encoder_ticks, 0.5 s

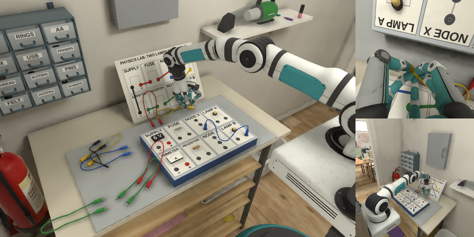R joints -14 76 41 -10 78 -32, 723 123 59, -20 -22 -96, 62 73 -29, 21, tips 0 -26 133, 10 -1 140, 9 12 149, -8 12 149, -11 -2 141. Torso joints 729. Base. Camera -129 710 811, 66 -41 -63, -52 -85 1
1889,2909,2509,1937,2936,1680,21,0,-26,133,10,-1,140,9,12,149,-8,12,149,-11,-2,141,729,0,0,2048

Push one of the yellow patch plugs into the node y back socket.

1889,2910,2509,1937,2936,1680,2,0,-26,133,0,0,134,5,7,147,-1,1,144,0,0,134,729,0,0,2048
